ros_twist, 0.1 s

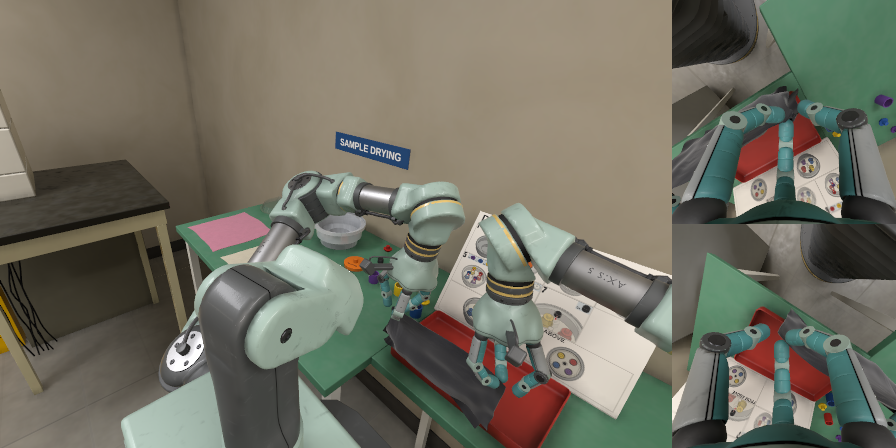R 397 -69 179, -1 -17 -99, 0 99 -17, 13, tips 0 -27 147, 11 4 143, -4 -1 142. L 397 136 180, 0 18 -98, 0 98 18, 14, tips 0 26 147, 9 -3 142, -8 -2 142. Base. Camera -43 -164 616, 60 67 -44, 76 -65 3

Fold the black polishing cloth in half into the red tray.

right_twist: {linear: {x: 0.000, y: 0.000, z: 0.000}, angular: {x: 0.00, y: 0.00, z: 0.00}}
right_gripper: {position: 0.000}
right_thumb: {thumb_x: 0.000, thumb_y: 0.000, thumb_z: 0.000}
right_index: {index_x: 0.000, index_y: 0.000, index_z: 0.000}
right_middle: {middle_x: 0.000, middle_y: 0.000, middle_z: 0.000}
left_twist: {linear: {x: 0.000, y: 0.000, z: 0.000}, angular: {x: 0.00, y: 0.00, z: 0.00}}
left_gripper: {position: 0.000}
left_thumb: {thumb_x: 0.000, thumb_y: 0.000, thumb_z: 0.000}
left_index: {index_x: 0.000, index_y: 0.000, index_z: 0.000}
left_middle: {middle_x: 0.000, middle_y: 0.000, middle_z: 0.000}
cmd_vel: {linear: {x: 0.024, y: -0.097}, angular: {z: 0.00}}
